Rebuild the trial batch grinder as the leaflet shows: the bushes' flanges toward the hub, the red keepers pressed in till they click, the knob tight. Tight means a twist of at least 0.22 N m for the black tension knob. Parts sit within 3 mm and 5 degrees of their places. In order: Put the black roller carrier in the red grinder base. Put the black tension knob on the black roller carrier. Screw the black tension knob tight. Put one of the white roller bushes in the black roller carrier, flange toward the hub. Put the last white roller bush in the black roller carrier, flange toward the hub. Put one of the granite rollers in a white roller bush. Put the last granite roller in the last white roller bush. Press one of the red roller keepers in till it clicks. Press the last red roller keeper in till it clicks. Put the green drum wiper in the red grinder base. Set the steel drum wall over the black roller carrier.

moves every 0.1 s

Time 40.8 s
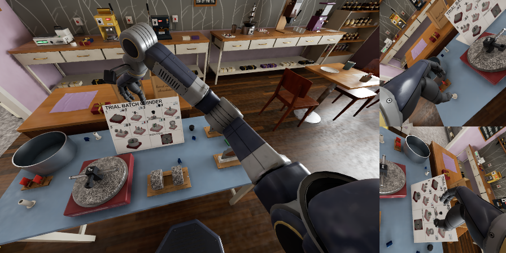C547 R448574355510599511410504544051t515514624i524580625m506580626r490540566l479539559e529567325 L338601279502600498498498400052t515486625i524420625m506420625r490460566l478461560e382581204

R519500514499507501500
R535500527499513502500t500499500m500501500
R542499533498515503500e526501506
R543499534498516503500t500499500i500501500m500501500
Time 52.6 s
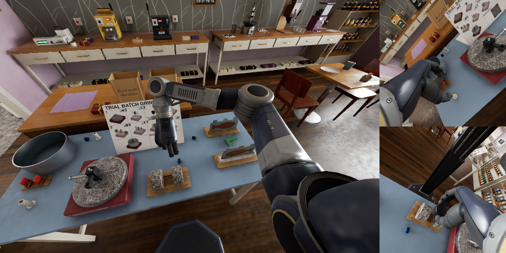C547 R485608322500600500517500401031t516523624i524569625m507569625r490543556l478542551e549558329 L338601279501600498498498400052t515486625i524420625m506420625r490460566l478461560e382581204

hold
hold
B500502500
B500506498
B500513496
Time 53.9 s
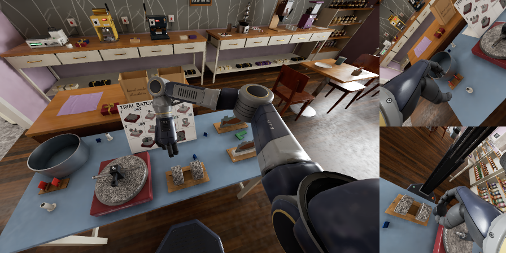C547 R484608322500600500517500401031t516523624i524569625m507569625r490543556l478542551e548558329 L337601279501600498498498400052t515486625i524420625m506420625r490460566l478461560e381581204

B499557484
Rt504530490i498484495m499484494 B499559484
Rt502524493i498488497m500488496 B500560484
Rt501524493 B500560484
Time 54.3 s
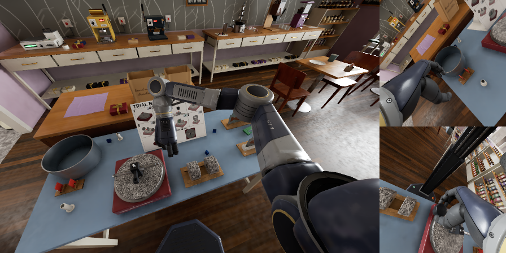C547 R484608322500600500517500401031t518523624i524568625m505568625r490543556l478542551e549558329 L337601279501600498498498400052t515486625i524420625m506420625r490460566l478461560e382581204

Rt500524493 B499559484
B499556485
B499553486
R503499499 B499550487
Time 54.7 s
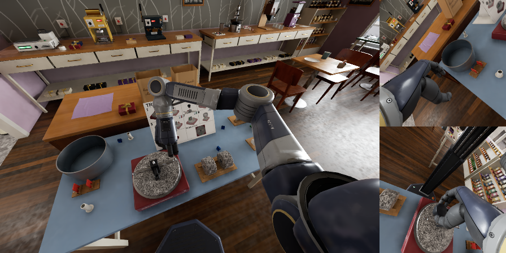C547 R485608322500600500517500401031t517523624i523569625m505568626r490543556l478542551e550558329 L338601280502600498498498400052t515486625i524420625m506420625r490460566l478461560e382581204

B500546487
B500540489
Rt499524493 B499534491
B499529492
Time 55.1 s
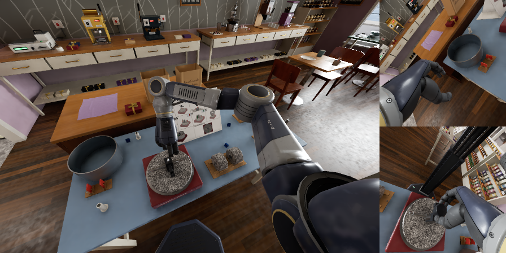C547 R485608322501600500517500401031t517523624i523569625m505568626r490543556l478542551e550558329 L338601280502600498498498400052t515486625i524420625m506420625r490460566l478461560e383581204

B500523493
B500515496
B500508498
hold
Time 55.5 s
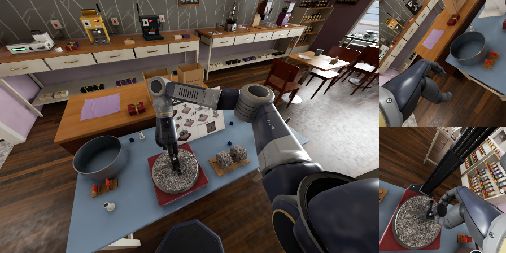C547 R485608322500600500517500401031t516523624i523569625m505568626r490543556l478542551e551558329 L338601280502600498498498400052t515486625i524420625m506420625r490460566l478461560e383581204

hold
hold
hold
hold
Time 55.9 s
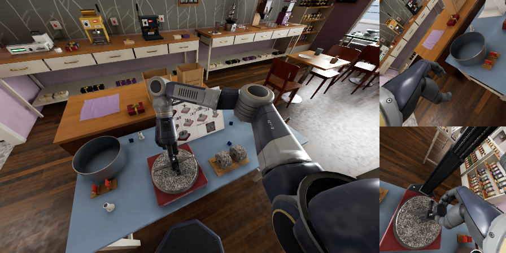C547 R485608322500600500517500401031t516523624i523569625m505568626r490543556l478542551e549558329 L337601279501600498498498400052t515486625i524420625m506420625r490460566l478461560e381581204

Rt499524493m501488495
hold
hold
R500506498
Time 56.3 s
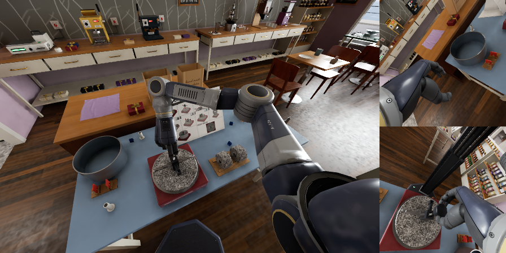C547 R485608322500600500517500401031t513523624i523568625m506569626r490543556l478542551e549558329 L338601279501600498498498400052t515486625i524420625m506420625r490460566l478461560e382581204

R498514497500499501500
R499517497
R500516499t503524493i499488496m500486495
R501510499
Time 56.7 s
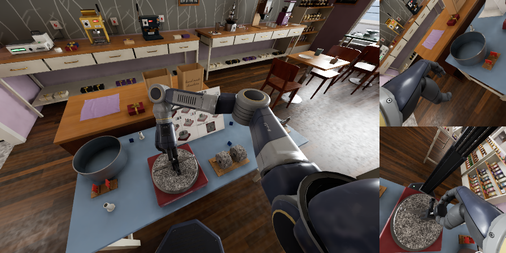C547 R484615321500600500518500402031t513523624i524568625m506569626r490543556l478542551e548562329 L337601279501600498498498400052t515486625i524420625m506420625r490460566l478461560e382581204

Rt504526492i499487496
hold
hold
hold
hold
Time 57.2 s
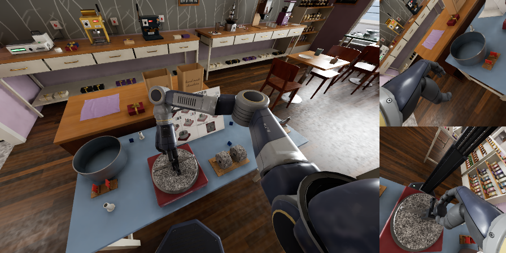C547 R484616321500600500518500402031t514523624i525568625m507569626r490543556l478542551e548562329 L337601279501600498498498400052t515486625i524420625m506420625r490460566l478461560e382581204

R502501500499500502500t504524493i497489497
R502504499499500503500
R502507499499500504500e504504500
R501509499e502502500
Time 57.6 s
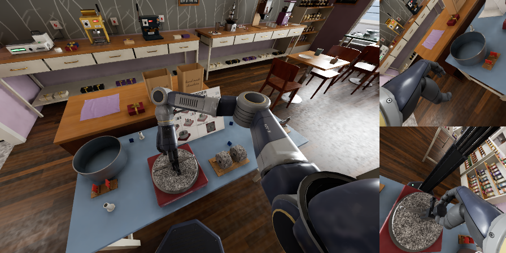C547 R484618321496600499518500402031t515522624i524568625m507569626r490543556l478542551e550564329 L337601279501600498498498400052t515486625i524420625m506420625r490460566l478461560e382581204

R501509499500500502500
R501508499
R501506499
R501504499
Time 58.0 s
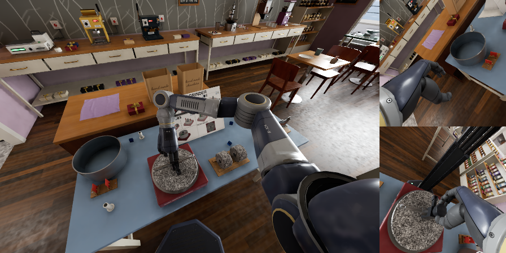C547 R484621321494600499518500402031t515522624i524568625m507568626r490543556l478542551e551565329 L337600279501600498498498400052t515486625i524420625m506420625r490460566l478461560e382580204

R501503499t503526493i499488497m499487495
Rt503530491i498486496m499485494
Rt504533489i498484495m499484493
Rt504535488m499483493
R501502499499504500500
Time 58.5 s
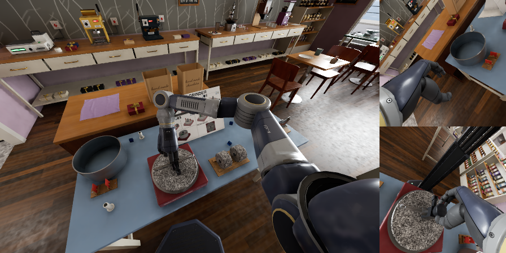C547 R484621322494600499517500401031t515522624i524568625m506568625r490543556l478542551e551565329 L337600280501600498498498400052t515486625i524420625m506420625r490460566l478461560e382580204

R501503499498522500500
R501503499498541500500e538509496
R501503499497550499500
R500503500497552499500e546507490
